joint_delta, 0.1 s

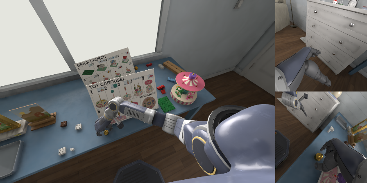R joints 13 34 -64 74 61 -69 -59, 396 72 784, -1 0 -100, -16 99 0, 31, tips 15 15 124, 15 78 126, 7 43 74, -10 40 66, -21 39 60. L joints -42 -37 2 67 -28 -84 -134, 46 439 628, 37 67 -65, 87 -49 0, 96, tips 15 12 123, 21 -106 124, 4 -106 125, -13 -107 122, -28 -104 102. Torso joints 607. Base. Head -22 50. Camera 103 -27 1464, 60 -24 -77, -37 -93 0

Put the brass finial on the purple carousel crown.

R499496500493499507493494t500504500i500495500m500501499r500500500l500500500 B500500500
